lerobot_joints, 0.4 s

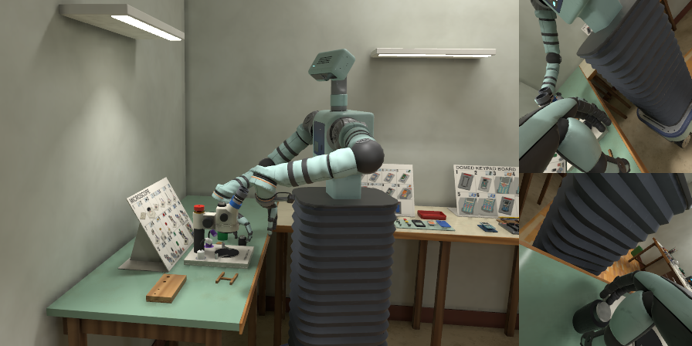R joints 42 26 -56 71 116 -98 -70, 368 -88 44, 0 0 -100, -75 66 0, 50, tips 13 8 104, 20 70 105, 5 70 105. L joints 10 87 -24 109 143 -83 -66, 302 361 221, 0 0 -100, 21 98 0, 48, tips 13 -9 104, 20 -69 105, 6 -69 105. Torso joints 336. Base. Camera 460 1665 631, -9 -98 -17, -100 9 2
{"right_j1.pos": 41.6, "right_j2.pos": 26.2, "right_j3.pos": -55.7, "right_j4.pos": 71.1, "right_j5.pos": 115.7, "right_j6.pos": -98.2, "right_j7.pos": -70.4, "right_grip.pos": 62, "right_thumb_x.pos": 12.6, "right_thumb_y.pos": 7.8, "right_thumb_z.pos": 104.3, "right_index_x.pos": 20.3, "right_index_y.pos": 69.9, "right_index_z.pos": 104.9, "right_middle_x.pos": 5.2, "right_middle_y.pos": 70.1, "right_middle_z.pos": 105.1, "left_j1.pos": 9.5, "left_j2.pos": 86.7, "left_j3.pos": -24.3, "left_j4.pos": 109.4, "left_j5.pos": 143.4, "left_j6.pos": -83.2, "left_j7.pos": -65.8, "left_grip.pos": 60, "left_thumb_x.pos": 12.6, "left_thumb_y.pos": -8.7, "left_thumb_z.pos": 104.3, "left_index_x.pos": 20.2, "left_index_y.pos": -69.2, "left_index_z.pos": 104.9, "left_middle_x.pos": 5.6, "left_middle_y.pos": -69.5, "left_middle_z.pos": 105.2, "t1.pos": 335.6, "forward.pos": 0.0, "left.pos": 0.0, "turn_left.pos": 0.0}

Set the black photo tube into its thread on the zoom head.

{"right_j1.pos": 41.3, "right_j2.pos": 25.7, "right_j3.pos": -55.7, "right_j4.pos": 70.2, "right_j5.pos": 114.9, "right_j6.pos": -97.7, "right_j7.pos": -71.2, "right_grip.pos": 53, "right_thumb_x.pos": 12.6, "right_thumb_y.pos": 12.8, "right_thumb_z.pos": 104.3, "right_index_x.pos": 20.3, "right_index_y.pos": 65.9, "right_index_z.pos": 104.9, "right_middle_x.pos": 5.2, "right_middle_y.pos": 66.1, "right_middle_z.pos": 105.1, "left_j1.pos": 9.5, "left_j2.pos": 86.7, "left_j3.pos": -24.3, "left_j4.pos": 109.4, "left_j5.pos": 143.4, "left_j6.pos": -83.2, "left_j7.pos": -65.8, "left_grip.pos": 60, "left_thumb_x.pos": 12.8, "left_thumb_y.pos": -9.0, "left_thumb_z.pos": 104.1, "left_index_x.pos": 20.2, "left_index_y.pos": -69.3, "left_index_z.pos": 104.9, "left_middle_x.pos": 5.7, "left_middle_y.pos": -69.4, "left_middle_z.pos": 105.2, "t1.pos": 335.6, "forward.pos": 0.0, "left.pos": 0.0, "turn_left.pos": 0.0}
